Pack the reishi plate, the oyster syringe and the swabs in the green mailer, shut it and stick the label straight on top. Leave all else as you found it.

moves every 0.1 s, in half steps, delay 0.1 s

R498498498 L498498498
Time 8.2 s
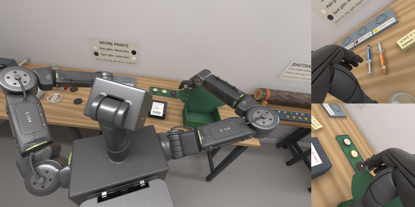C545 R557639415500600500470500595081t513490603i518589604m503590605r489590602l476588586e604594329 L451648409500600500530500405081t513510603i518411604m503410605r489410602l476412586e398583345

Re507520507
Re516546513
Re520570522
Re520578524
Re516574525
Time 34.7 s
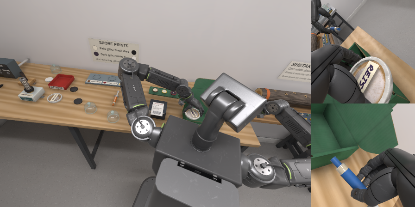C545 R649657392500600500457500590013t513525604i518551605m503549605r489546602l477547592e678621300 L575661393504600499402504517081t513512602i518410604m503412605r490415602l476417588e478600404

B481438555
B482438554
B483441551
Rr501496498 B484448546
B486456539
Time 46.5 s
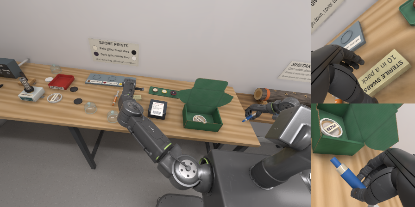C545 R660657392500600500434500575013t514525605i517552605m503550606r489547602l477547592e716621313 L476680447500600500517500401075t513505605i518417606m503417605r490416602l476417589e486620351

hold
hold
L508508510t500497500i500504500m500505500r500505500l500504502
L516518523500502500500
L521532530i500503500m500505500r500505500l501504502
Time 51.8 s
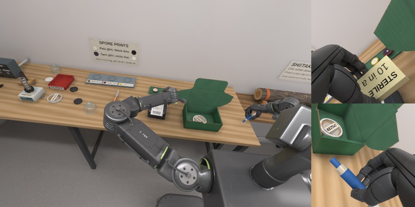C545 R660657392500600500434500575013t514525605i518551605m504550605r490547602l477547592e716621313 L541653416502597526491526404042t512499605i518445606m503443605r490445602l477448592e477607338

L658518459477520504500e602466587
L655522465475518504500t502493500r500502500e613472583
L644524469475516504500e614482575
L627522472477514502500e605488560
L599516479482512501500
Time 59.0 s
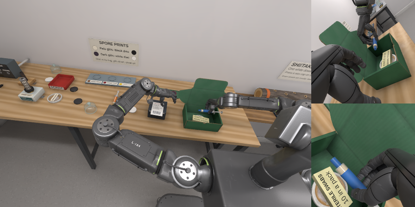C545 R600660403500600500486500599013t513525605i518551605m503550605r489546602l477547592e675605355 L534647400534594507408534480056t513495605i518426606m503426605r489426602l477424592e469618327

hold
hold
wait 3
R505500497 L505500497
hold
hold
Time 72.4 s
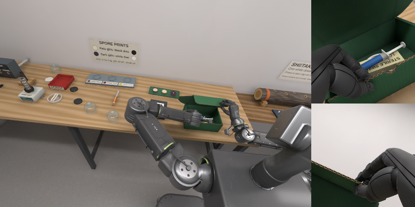C545 R610638396461531587502406534001t511531605i518544606m503545605r489546602l476544592e700648334 L585675390538593504492507401000t513470605i518458606m504458606r489459603l477458592e492619356

R507498495t500498500i500502500m500502500r500502500 L498490498t500501500i500498501m500498500r501498500l500497500
R521496487t500498500i500506501m500503500r500503500l500503500 L498476498t500502500i500496501m500497500r500497500l500497500
R536494480498500500500t500495499i500511500m500506500r500507500l499507500 L498460498t500505499i500491500m500493500r500493500l500494500
R551488479488496490500t501491500i500518498m500511501r500511500l500511500 L492446499502504502500t500511499i500484500m500487499r500485500l499486500e492464488
R558480482475490479500t501486500i500521496m500515501r500510500l500513500 L484436501505510505500t500514500i500482500m500484500r500483500l499483500e480456478
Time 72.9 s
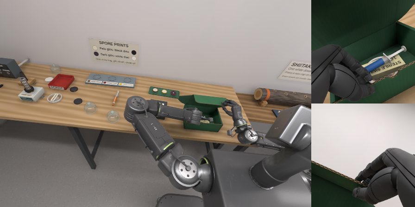C545 R612638395461531587502406535008t511528605i517548607m503549605r489550602l476548592e703647331 L584672390538592504492507401006t513474605i518455606m504454605r490455603l477454592e492617356

R565474489459482466500t501484500i500518498m500516500r500512500l500517500 L459428505512524510500t500516500i500481499m500482500r500483499l500482500e454454453
R565468491447478458500t501482500i500516501m500518500r500515500l500517500e558376413 L433424508520538514500t500517500i500482499m500482500r500483499l499481500e435462429
R563464491443476457500t500482500i500514502m500519500r500519500l500516498 L414420513525548519500t500518500i500482500m500482500r500481499l500485499
R557462490444478460500t500483500i500512501m500517500r500517500l501514496 L406420514527552521500t500518499i500482500m500482500r500481500l501487496
R552464493446478462500i500509500r500514499 L406420514527552521500t500511499m500488500l501491496
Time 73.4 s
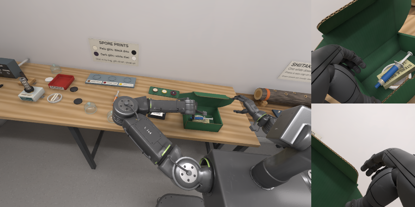C545 R628634392465568565472427562064t512502605i517578606m503578606r489575603l476575592e715626315 L572655392530595507468517407064t513500605i518423606m504424605r490424602l476424591e482608345

R552464495446478462500l500507497 L410422514527552521500t500503500
R552466495444476461500m500501500l499504498 L414424515527550519500l499494497
R542470491451478465500 L427436511523544516500
R530478491462480473500l500502499 L444452506518532513500
R516486493477488484500 L467472502511520508500
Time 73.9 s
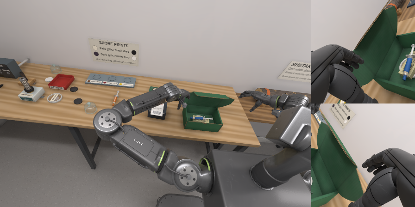C545 R639628390480594528446466577079t512494604i518585605m503585606r489585602l477583589e716612311 L554639396521596516435526429079t513507604i518415605m503415605r490415602l477418589e470609328

R507494495489494492500
hold
hold
hold
hold
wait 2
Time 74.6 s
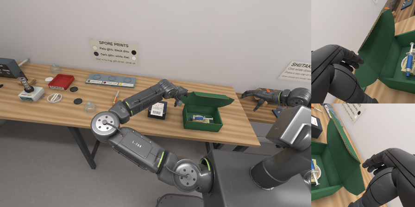C545 R641627389484597521441474576079t512494604i518585605m503585606r489586602l477585587e714610314 L551637396519596518430527434079t513506605i518415605m503415605r490415602l477418589e469610325

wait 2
Lm500501500
Lt500501500i498499500m500512499r499506500l500499500
Lt500502499i497498499m500536486r500530495l501515504
Lt500503499i496497499m501544467r501547476l505541495
Lt500503499i497498499m502532462r502541457l506549474
Lm501513472r502521463l504532459
Li499498499m501503487r501505480l501510470
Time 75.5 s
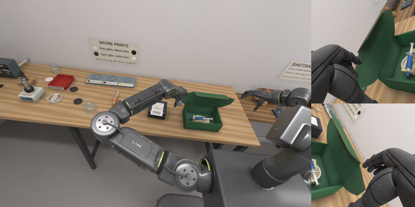C545 R641627389484597521441474576079t512494604i518585605m503585606r489586602l477585587e714610314 L551637396519596518430527434060t513509604i514412604m505462570r491466570l482465575e469610325

Lr500500495l500500487
Lr500500498l500499496
Lr500499497l500499497
Ri499501500m500496500r500499500
Rt500499499i498502499m500479495r500486500l500495502 Lr500500498
Rt500497499i496503499m501459479r501460488l502474504 Lr500500499
Rt500496499i496503499m502459466r502452468l505452489
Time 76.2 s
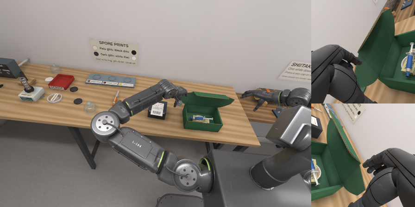C545 R641627389484597521441474576076t512494604i517586605m503578605r489582602l477584588e714610314 L551637396519596518430527434059t513510603i513413605m505464563r492466556l482467551e469610325

Rm502475464r502466457l505455465
Rm501491477r502487467l506476462
Rm500499491l501497476
Rm500500497l499502492
Rr500500498l500501496
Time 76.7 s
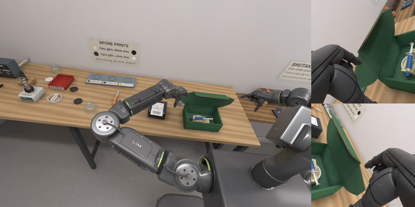C545 R641627389484597521441474576060t512490603i513587604m505537564r492533558l482532554e714610314 L551637396519596518430527434059t513510603i513413605m505464563r492466556l482467551e469610325

Rl500499498
R500498502500496500500t500504501i500495501l500499498 L500496502500504500500t500491501i500505501
R504498513500484502500t500509501i500490501l500500499 L498490514500516500500t500486501i500510501
R507496530502468502500t500512501i500488500 L496480532500532498500t500485501i500512500
R513494551503448505500t500513500i500492499 L494468554503550494500t500489500
R515492566507434507500t500506500i500499499e472508564 L496460568505566493500i500506499
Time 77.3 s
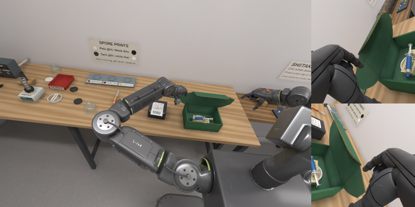C545 R641626391482597519435474571046t512498605i513577606m505537563r492533556l482533550e714610315 L550635398521596516425526440042t513498604i513424606m505464563r492466556l482467551e470609327

R515494574511426506500t500507500i500495500m500500499r500500499l500500499e461510580 L497458575510576492500
R510498571518424503500t500504500i500496500r500501500l501500500e452512589 L504464570518578493500t500494500i500505500m500500499r500500499l500500499
R499508561528424501500i500496500e448518586 L510478559529576495500t500499500i500501500m499500500r500500499
R489516549539430497500t500499500i500499500 L518494546541570497500t500501500r500501500
R479526535552438493500t500501500m500500501 L525512531553562501500r500500501
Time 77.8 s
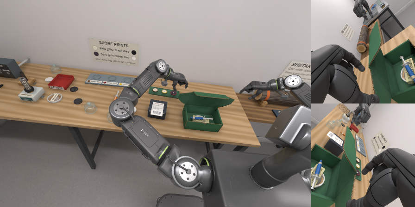C545 R643626407471594514409468526033t512508604i513570605m505537562r492534555l483533550e706613331 L551628414532594510406533488029t513489604i513431605m505464562r492466555l482467550e482610345

R475534524559446490500 L529526519559554502500e529518530
R473538515561452489500t500501500r500499500 L528534513560546503500m501500500
R476536512557460490500 L527534509557540502500
R478528508546470492500 L521530506547532500500
R484520507532480493500 L516520503533522500500
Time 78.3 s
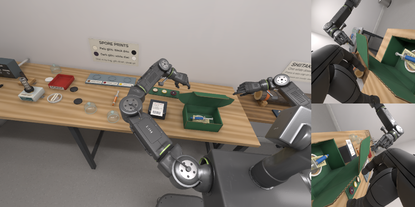C545 R639632413466587536406473478033t512508604i513570605m505537563r492534556l483533550e701619339 L556632419538587531410527535032t513492604i513430605m505464562r492466556l482467550e488614352

R491510503517488497500
hold
L500500498502500500500
hold
hold
R492510499 L503512494
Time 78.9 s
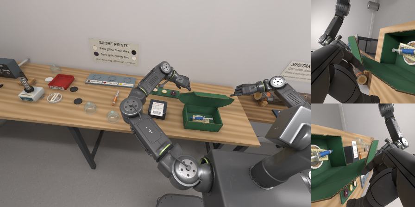C545 R636635415464580547409481462033t512508605i513570605m505537563r492533556l483533550e700621340 L559635421543580541416519551032t513492604i513430605m505464563r492466556l482467550e488616352

R486524501500498498500e492504509 L507526493500498500500
R481534505500496498500e487508514 L511534494
R482536507e487510514 L511534498502498500500
R485534505e490514512 L512534500
R487530504e492512509 L512528502500498500500
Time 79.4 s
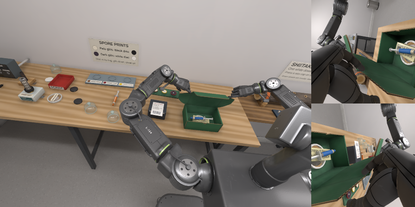C545 R634640416464581547410482461033t512508605i513570605m505537563r492533556l483533550e699622341 L560640420542580542415519550032t513492604i513430605m505464563r492466556l482467550e488619352

R492518501 L508518499
R496508499
L500502498
hold
hold
R501500496493510503500t500503500i500497500 L501500496492490499500t500497500i500503500
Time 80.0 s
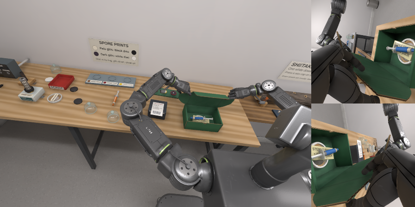C545 R632645417464581547410482461033t512508605i513570605m505537563r492533556l483533550e698624342 L562645421542580542415519549032t513492604i513430605m505464563r492466556l482467550e488620353

R499500492483522505500t500505500i500495500 L499500492482478497500r500500499
R500500490472536507500 L498500489472464495500t500492500i500507500m500500499r500500498
R498500487466542510500t500504500i500496500m500500499 L498500487467458494500t500496500i500503500m499500500r500500499e484486485
R499502486461544515500t501508499i501492499m500500497r500500498l500500498 L501500486459456491500t500496500i500504500
R497502485460542519500t501513498i501488498 L502502486456458486500t501492499i500509499m500500498r500500499l501500499
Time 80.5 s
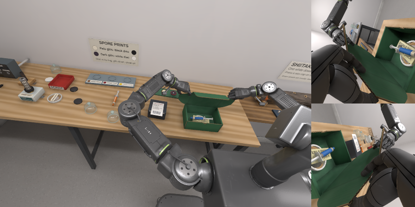C545 R632645416468586541405474480026t512512605i513565605m505537563r492533556l483533550e700623340 L562645420537585537408526530025t512486604i513435605m505464562r492466555l482467550e486619350

R494502487457542523500t502512498i501488498m500500497r500500497l500500498 L504502487455460482500t502489498i501512498r500500497l501500498
R492502486457540525500t502507499i500495499m500500497l500500498 L504502487455460480500t502490499i500509499m501500497
R490502486458540529500t503502500i499500500r500500498l500500498e513500482 L507502483456460476500t503495500i500503500m500500497l501500498e491502492
R489504484464540532500t503500501i499502501m500500497r500500498l500500498e518502477 L509504481458460472500t503498500i499499500r500500498l500500498e481506480
R489504484467542537500t503499501i499503501 L509506481463458469500t503500500i499498500m500500497e476520475
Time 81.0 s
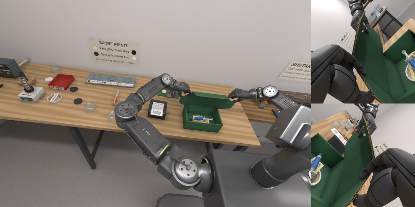C545 R631646413464590523411459520016t510519604i514557604m505537558r492533552l482533547e704623336 L563646417539590519410542490017t510482604i514441605m505463559r492466552l483467547e483618347

R487506483473542540500t503498500i499503500m501500500r499501499l500501499 L511506482468458466500i499498500m500500499r500499499l500499499
R485508483478538543500t503498500i499503500m500500502r499501500l500501500 L513506482473462461500t503501500i499498500r500499500l500499500
R485508483483530548500r500501501l500500501e512520480 L513506482480470454500i499498500m500500502r500499501l500500501e478554474
R486506485491510551500t503497501m500500502r500500502l500500502e508576479 L513508484487488449500t503502501r500500502e489588480
R490506488501492553500i500502500m500500502e492616488 L506506487495508446500i500498500m500500502l500501502e504616489
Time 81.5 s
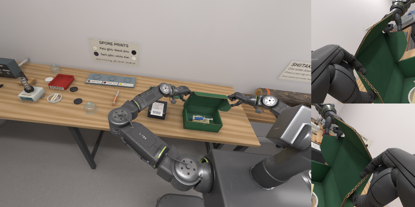C545 R627647409443580519437443553019t510518604i513561605m505537558r492534551l482534546e709625329 L566647413558580512431557455019t510483604i513439605m505464557r492466551l482466546e477624341

R497506491507472550500r500500502e473636501 L501504492501528449500i500498500m500500502e526624503
R505504495512460545500l500499501e454624518 L497502495507540452500r500500501e546618516
R505502495515454543500m500500501e435612531 L494502497508548455500e564606530
R505502495515454543500t502499500i500502500m500500503r500500502l501499502e426602538 L492502497510546455500t501500500i499498500m500500503r500500502l500500501e576598532
R507504495514472545500e429596522 L493504495510530455500t501500500e568594516
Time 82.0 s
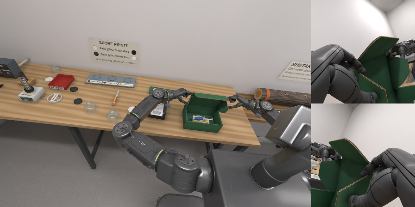C545 R625647407417556506451423540023t512514605i513563605m505537560r492534554l482533548e703649330 L567647411583555497447578465023t512486605i513437605m505464560r492466553l482467548e482647342

R507504495510488534500t501499500 L493504495508512465500l500500501
R503502494507498519500 Lt501500499r500500501l501500501
hold
hold
L502500498t501498500
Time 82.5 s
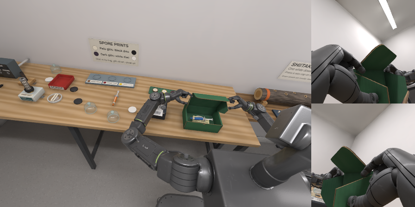C545 R626647406407537499464411530026t513513604i513565605m505537563r492534555l483532550e694661332 L566647410592537488461589475026t512488604i512435605m505464563r492466555l482467550e490659343

R502500498499506504500 L498500498499494496500
R507502497501526518500t500501500e491550462 L497504495497474483500e503550462
R509506494499544526500e479584435 L495506495497456473500e510582435
R510506492498548524500e476586429 L495506493496452477500t501498501e513584429
R507504493495540515500t500501500e482560444 L495502495494462487500
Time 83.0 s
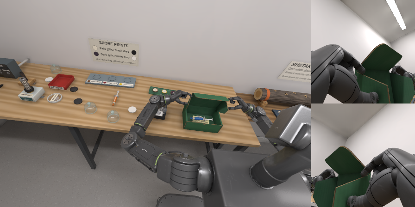C545 R627647407405529510475409533026t513513604i513565605m505537563r492534555l483532550e693668326 L566647410596529499472591469025t513486604i512435605m505464563r492466555l483467550e490666338

Re489532470 L496500497495478495500
L500500500498490498500
R500500500 L500500500t500499500
hold
hold
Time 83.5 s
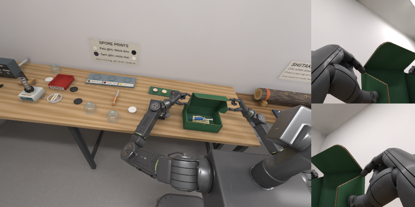C545 R628647407406524526487409539025t512514604i513565605m505537563r492534555l483532550e691675319 L565647411596524515483591463023t513485605i512435605m505464563r492466555l483467550e491672331

R498498498498502500500t501499500 L501500496498498500500e506506499
R500498502488506498500t501492500i500506500e503498496 L502500500487494502500t500507499i500495500e501504494
R499500506478512498500t501485500i500512500 L503500505477488504500t500515499i500489500
R498500510468516498500t501484499e518488491 L502500511466484506500t500518499i500489500e483488493
R498500512462516499500t501487499e530472493 L502500511462484505500t501515499e476480496
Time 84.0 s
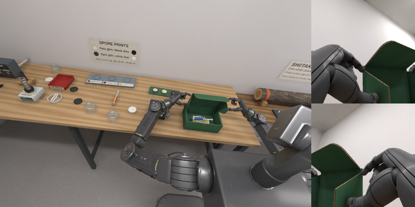C545 R628648407407526527488411544034t513508605i513571605m505537563r492534555l483532550e692675318 L566648411595526516483589457031t512491604i512430605m505464563r492466555l483467550e490673330

R500498512462514499500t501491499e536460500 L502500513460488505500t501510499e477472504
R500500512461508501500e539448507 L502500513463492503500t502505499
R499502514463504502500t500498500 L501500514463496502500t502502500
R499502514463502502500t500501500 L503502515463498502500t501499500
R496502513466498498500t501503500 L506502513467502504500t501496501
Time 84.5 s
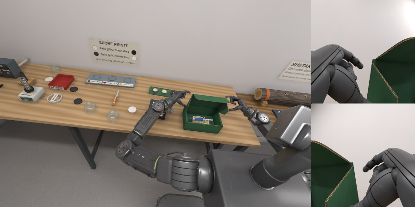C545 R628648411410534526492428569051t513494604i513577605m505537563r492534555l483532550e700666319 L566648414593534515484572433051t512507603i512423605m505464563r492466555l483467550e485666330

R492502513471494493500t501505500 L510502510472506511500t501495501
R481500507485486481500t501505501 L521500506486514520500t501494501
R469500503499480473500t501505501 L531500499501518529500t501494501
R467500494513482474500t501505501 L532498492518516526500t501494501
R469500490522488482500t501505500 L529498487523512516500
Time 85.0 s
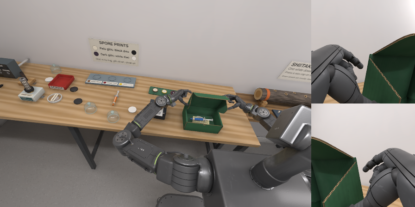C545 R625649413412545513482442579047t513498604i513577605m505537563r492534555l483532550e703654325 L569649416589545503473558423046t513502604i512423605m505464563r492466555l483467550e482654337

Rt500505500 L519500487519506507500t501495500
R489498494511498496500 L510500492512502502500
Rt500503501
hold
Lt500499500
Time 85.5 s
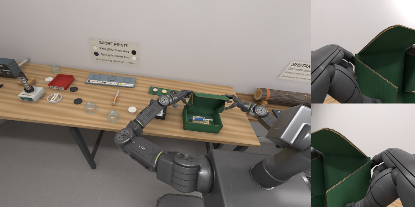C545 R621649412415552513472436572043t513502604i513577605m505537563r492534555l483532550e702655327 L573650414586552504464564432041t513497604i512423605m505464563r492466555l483467550e483654339

hold
Rt500501500
R498504487502502500500 L500504488t499500500
R498510475504502503500 L498510475502500498500
R498518465508500503500 L498518465507502497500
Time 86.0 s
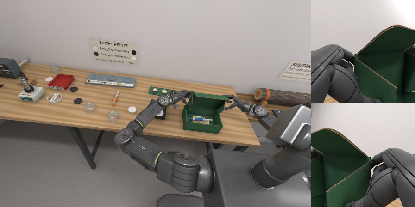C545 R621650411415552513472436572042t513503605i513577605m505537563r492534555l483532550e702655327 L573650414586551504465564432041t513497604i512423605m505464563r492466555l483467550e483654339

R499524461511496504500t501500500 L497524463509502494500
R496532465513492506500e489548472 L498532465514506492500e507546471
R495538469515488507500t501498499 L499536469516510491500t501501500
R499540471515484507500 L499538471516516493500t502501500
R501538474513478504500 L497538473511522494500
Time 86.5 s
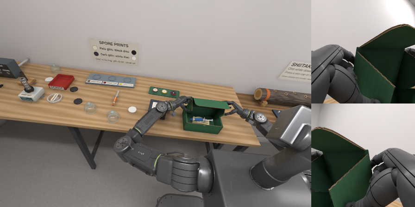C545 R621656404413547514472429564042t512503604i513577605m505537563r492534555l483532550e701662320 L572656407588547505465572440042t512497604i512422605m505464563r492466555l483467550e483662332

R504532476504468499500t501498500 L494534477504532501500
R508526477494458489500t501499500 L490526478494544511500i501502501
R509516475480466474500 L488516477483534527500t502500501
R507508473471488460500t501500501i500498501 L490508474476514542500
R505502472471506458500t500500501 L493502472477494547500t499500500i500504500
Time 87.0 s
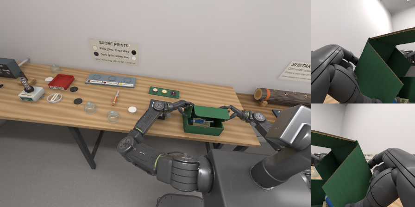C545 R622662398416553492453433558045t513501604i513580605m505537563r492534555l483532550e698666322 L570662401583553483447567448044t514498605i513420605m505464563r492466555l483467550e487665334

R503498474478514464500i499495501 L494500475483486540500
R503498484486512475500 L497500483489488526500i500505501
Ri499494501 Li500505501
R500500498 Lt500501500i500506501
Ri500494501
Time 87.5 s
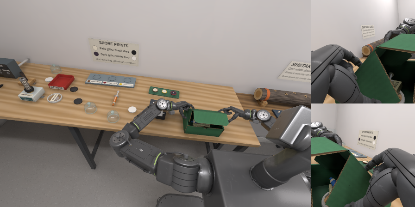C545 R623663395428568489445453569044t513501605i512579605m505537563r492534555l483532550e706653322 L569663398570569481437547438043t513498604i513421605m505464563r492466555l483467550e479653334

Ri500495500 Li499506500
hold
R499496496498500498500t500495500i500502501 L498496502
R498484487490502490500t500492499i500506500 L494486513
R498472479477506480500i500507499 L492476531501502506500
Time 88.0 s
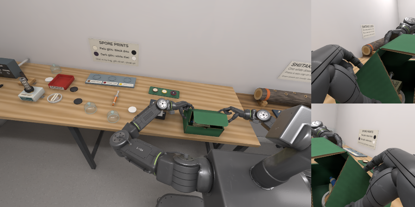C545 R623663394428569489445454569047t513498605i512580606m505537563r492534555l483532550e706653322 L569663398570569481437547438042t513499604i513424605m505464563r492466555l483467550e479652334

R496462477463512469500i501505499 L500468555508510522500e533468563
R494458479453516459500i501505499 L513468575515518541500i500498500
R495460485445520454500 L531472585523528555500i500496500
R494464491442524451500e477426563 L548480582527534562500
R491466494439530453500 L572490564534540559500
